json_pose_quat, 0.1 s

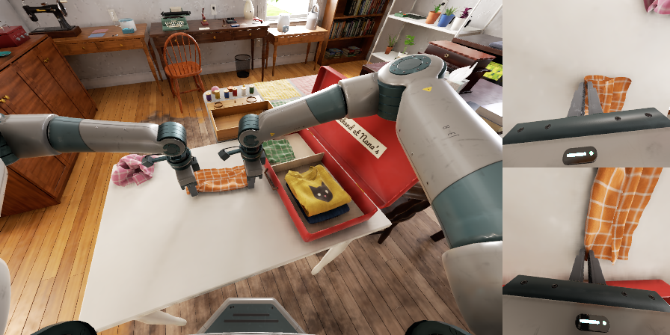R 564 3 14, 7 1 -100, 98 20 7, 9. L 530 212 14, 7 3 -100, 91 41 7, 8. Base. Head 0 48. Camera 134 1 586, 67 0 -75, 0 -100 0
{"right": {"position": [0.564, 0.003, 0.014], "rotation": [0.023, 0.634, 0.773, 0.025], "gripper": 0.009}, "left": {"position": [0.530, 0.212, 0.014], "rotation": [0.021, 0.544, 0.838, 0.029], "gripper": 0.008}, "base": [0.000, 0.000, 0.000], "head": [-0.001, 0.838]}

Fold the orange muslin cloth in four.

{"right": {"position": [0.565, 0.004, 0.013], "rotation": [0.026, 0.634, 0.773, 0.029], "gripper": 0.008}, "left": {"position": [0.531, 0.212, 0.013], "rotation": [0.021, 0.544, 0.838, 0.032], "gripper": 0.009}, "base": [0.000, 0.000, -0.001]}
